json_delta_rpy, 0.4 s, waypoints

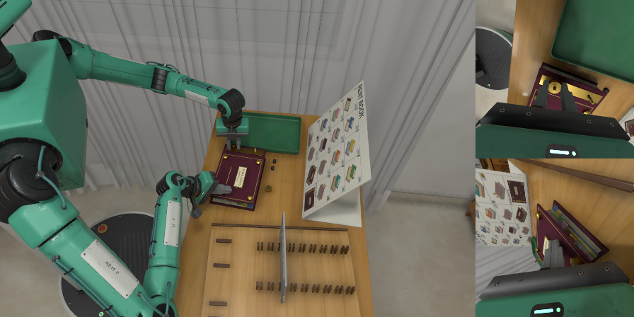R 522 -110 65, 81 11 -57, -57 -8 -82, 0. L 586 68 73, 1 0 -100, 97 -25 1, 23. Base. Camera 436 -737 1014, 12 61 -78, 97 -23 -3

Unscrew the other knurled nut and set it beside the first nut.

{"right": {"position": {"x": 0.2, "y": -0.1, "z": -1.0}, "rotation": {"roll": -0.1, "pitch": 0.2, "yaw": 0.0}}, "left": {"position": {"x": -0.3, "y": -1.5, "z": 0.4}, "rotation": {"roll": -0.3, "pitch": -0.1, "yaw": -6.6}, "grip": 0.31}, "base": {"forward": -0.1, "left": 0.0, "turn_left": 0.0}}
